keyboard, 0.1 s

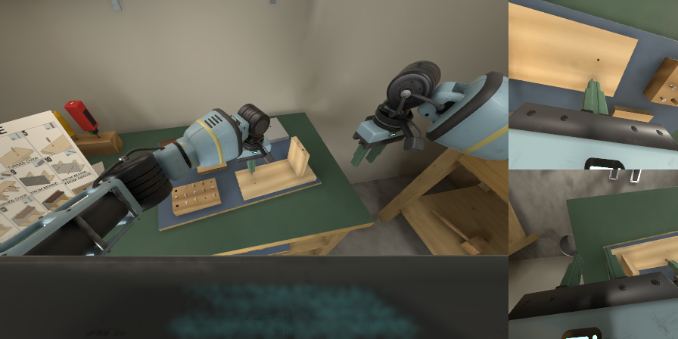R 300 382 357, -1 100 0, -95 -1 -32, 40. L -10 519 440, -3 100 2, -95 -3 -32, 0. Base. Head 0 50. Camera 584, 0 77 64, 100 0 0

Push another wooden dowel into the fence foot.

L> f6
